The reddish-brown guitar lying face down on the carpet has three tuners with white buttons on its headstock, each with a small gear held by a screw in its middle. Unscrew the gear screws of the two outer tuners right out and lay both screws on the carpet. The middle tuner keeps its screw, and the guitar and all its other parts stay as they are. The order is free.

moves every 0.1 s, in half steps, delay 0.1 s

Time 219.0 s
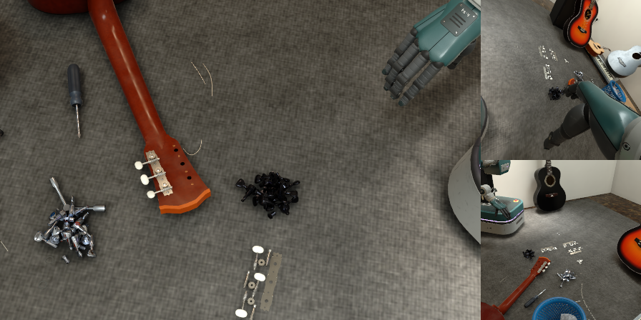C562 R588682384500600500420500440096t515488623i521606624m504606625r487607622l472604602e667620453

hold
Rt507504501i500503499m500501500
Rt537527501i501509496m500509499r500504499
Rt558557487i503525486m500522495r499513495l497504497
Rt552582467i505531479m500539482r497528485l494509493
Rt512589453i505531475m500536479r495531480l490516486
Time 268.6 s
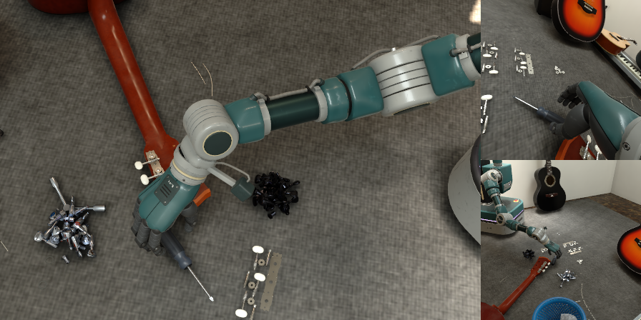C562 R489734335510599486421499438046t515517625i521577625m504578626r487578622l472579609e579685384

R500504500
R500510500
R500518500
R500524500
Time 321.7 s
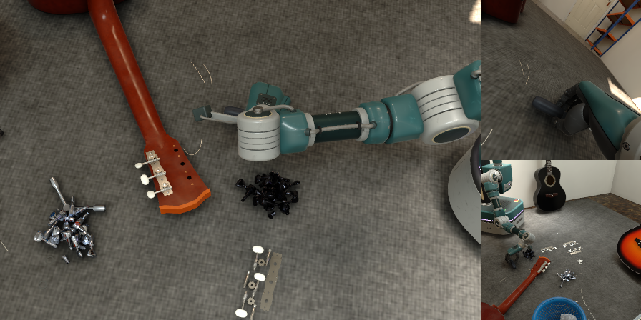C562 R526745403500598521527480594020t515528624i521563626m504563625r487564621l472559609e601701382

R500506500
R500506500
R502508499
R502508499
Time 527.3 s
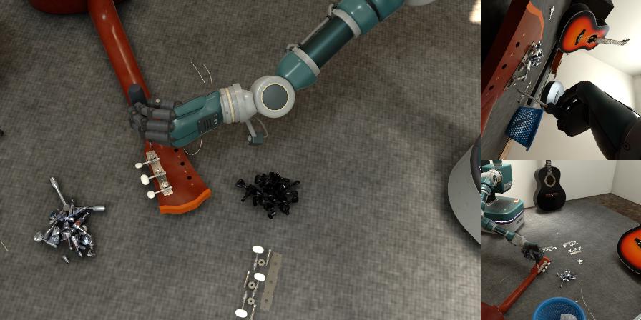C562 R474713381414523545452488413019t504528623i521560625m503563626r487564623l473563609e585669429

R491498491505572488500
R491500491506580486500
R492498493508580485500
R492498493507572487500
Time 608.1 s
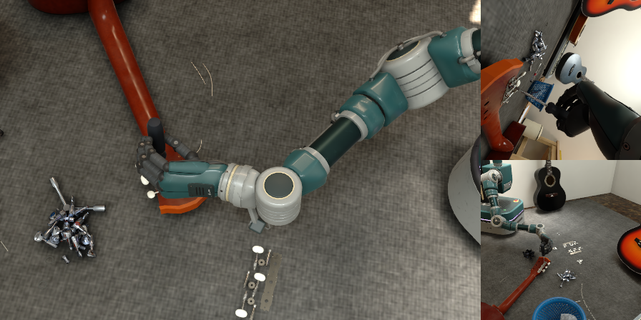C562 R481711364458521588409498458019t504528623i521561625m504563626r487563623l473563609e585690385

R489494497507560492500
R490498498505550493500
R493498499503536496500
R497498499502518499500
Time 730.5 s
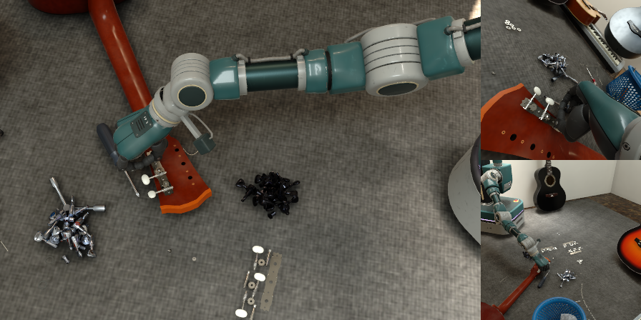C562 R472742372500600500408500460000t517539606i520551607m507544568r490541561l479540555e574679389

hold
hold
hold
hold
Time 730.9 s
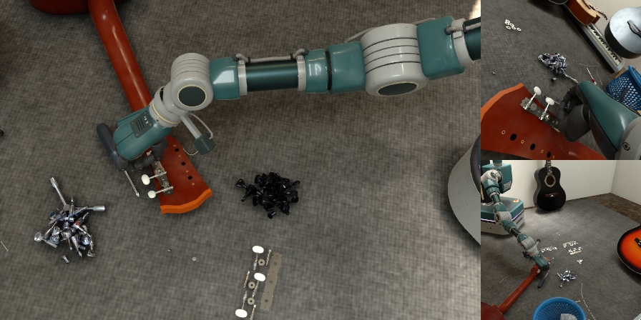C562 R472742372500600500408500460000t517539606i520551607m507544568r490541561l479540555e574679389

hold
R500500500
hold
hold
R503500501
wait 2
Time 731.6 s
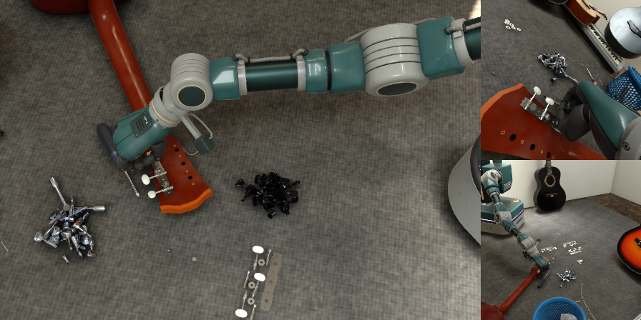C562 R472742372500600500408500460000t517539606i520551607m507544568r490541561l479540555e574679389

R502496499
R502492499
R502482504
R500470509
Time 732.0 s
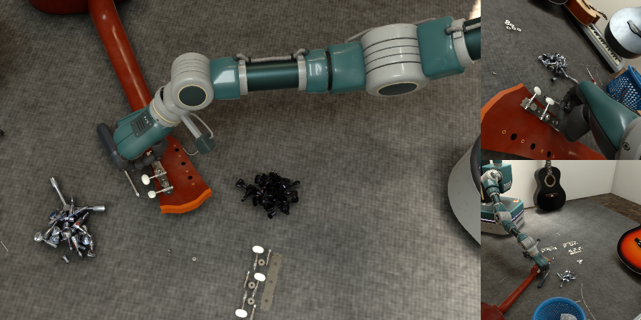C562 R472740372500600500408500460000t517539606i520551607m507544568r490541561l479540555e574679390

R501458515
R502450521
R502450529
R502456530i500498499
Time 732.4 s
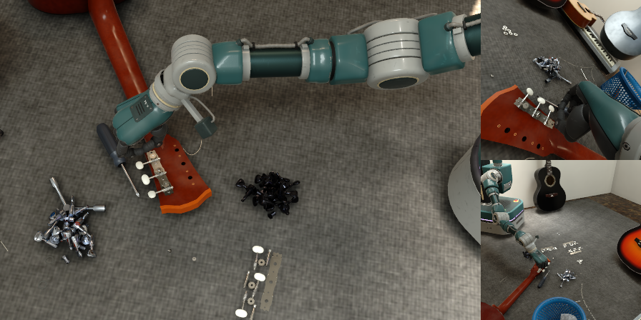C562 R473731376500600500408500460000t517539606i520551607m507544568r490541561l479540555e576680394

R503466523
R501476515
R502490508
hold
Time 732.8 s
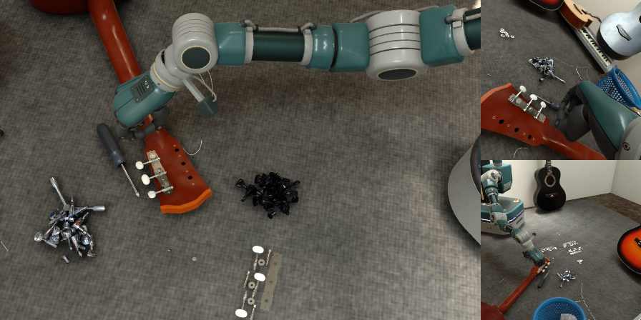C562 R473726380500600500408500460000t517539606i519551607m507544568r490541561l479540555e576679397

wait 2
Rt503501501i500502501m500500501
Rt521512501i497519511m499497514r500498505
Rt538526495i498557511m497521548r499504535l501498513
Rt542540483i504576498m496572554r495544558l494515541
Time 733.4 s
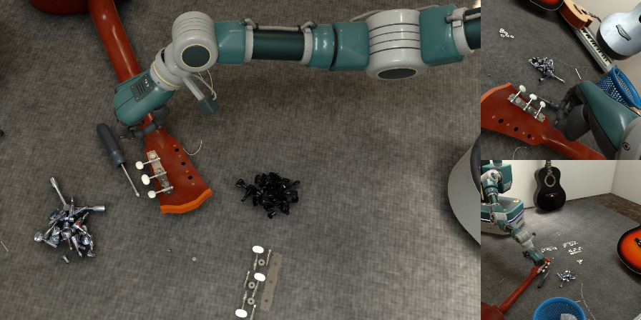C562 R473727380500600500408500460000t529544608i518561614m506541576r490539564l479540556e576679397

Rt526547472i508570481m498605523r491597537l485555545
Rt503543470i508535482m500587492r494596507l480581518
Ri505513489r498561482l485569491
Rt491513491i503505495m501513490
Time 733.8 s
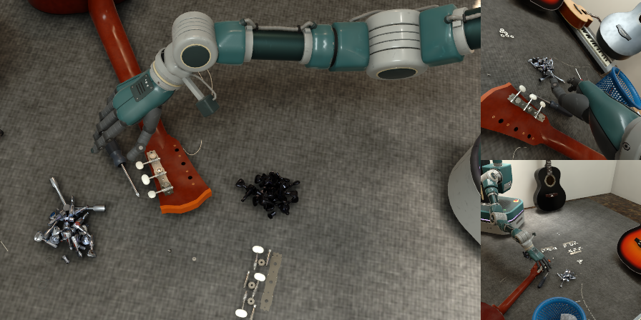C562 R473727380500600500408500460029t564596579i524637603m504643612r482631610l462602600e576679397

Rt495505496i502506494m501507493r500509491l500509492
R502498499502502499500t498502500m500506494l500503497
R504496498501504497500
R507496496501508493500t499500502i500499500
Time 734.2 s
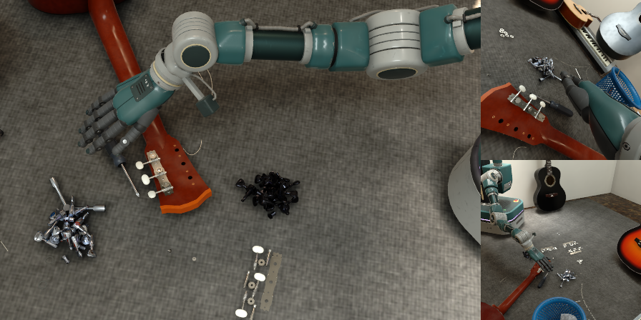C562 R473727380501600501408501461028t556604573i526641600m504653603r483644598l460622586e576679397

R512496496503512489500i500499500
R517496493505516484500i501503496
R520494492506522481500
R524494490506526477500t501500500
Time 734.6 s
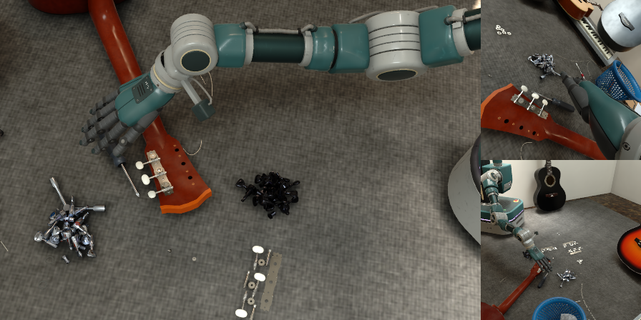C562 R476726379510599502405510470028t555604575i526639602m504654602r483645597l460623585e575679395

R526494489507528474500
R525496491508526476500i500503496
R523498492507524478500i500499500
R521506493505522479500i500503496
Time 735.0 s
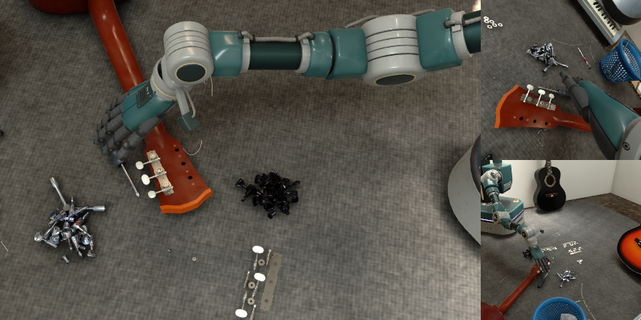C562 R482726377528596503404528490029t557604574i527641601m504654602r483645597l460623585e572676391

R517512493504518482500
R513518495504514486500t499500500
R510522497503508492500
R506524499501504497500
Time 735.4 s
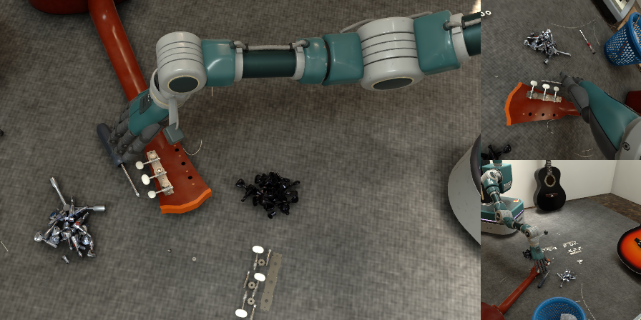C562 R485729376539592502408539502029t556604574i526641601m504654602r483645597l460623585e570674388

R503524501i500499500
R503520501500500500500i500503496
R500512500
R500506500
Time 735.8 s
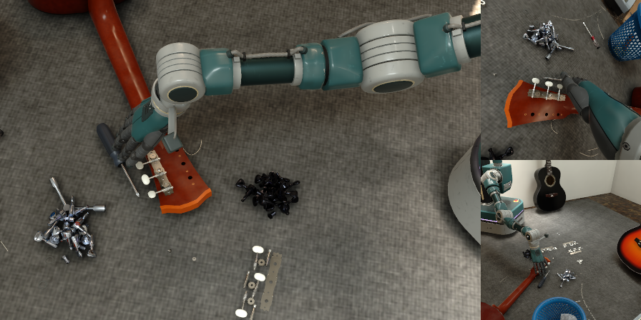C562 R486734376540592501408540503028t555604574i526639602m504654602r483645597l460623585e570674387

hold
Ri500499500
Ri501503496
hold
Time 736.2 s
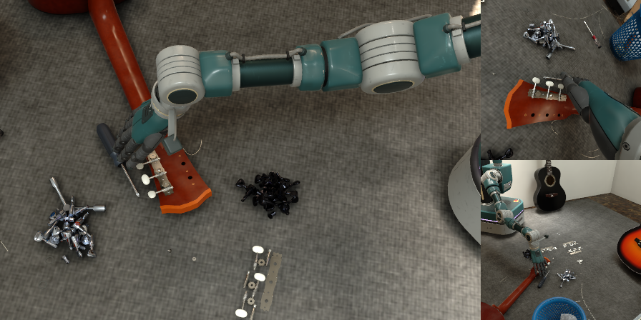C562 R486734376540592502408540503028t555604574i526639602m504654602r483645597l460623585e570675387

hold
R502500499
R503504501i500503496
R503508501i500499500
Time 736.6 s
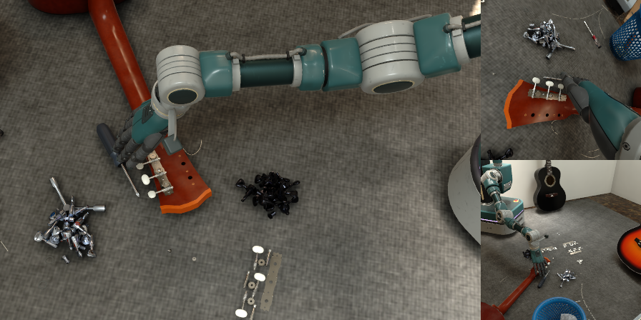C562 R486735376540592502408540503029t555604574i527641600m504654602r483645597l460623585e571675387

R503510501i500503497
R502508499
R500506500
R500504500i500500499
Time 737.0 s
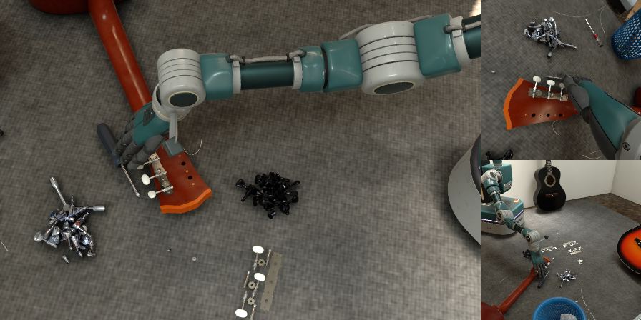C562 R486737376540592502408540503030t555604574i527642599m504654602r483645597l460623585e571675387

Ri500500499
R503502501
R503502501i500503496
R502504499m501499501
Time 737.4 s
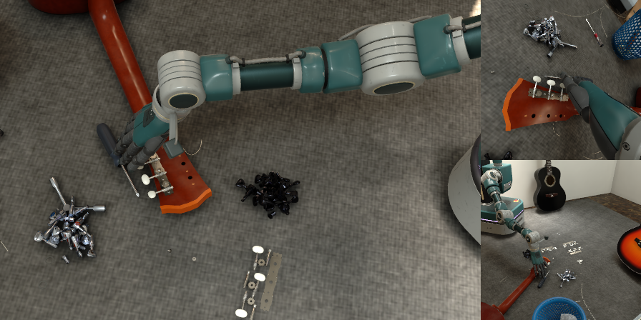C562 R486738376540592502408540503028t555604574i526640601m504654601r483645597l460623585e571675387

hold
R500498500500500500500
hold
hold
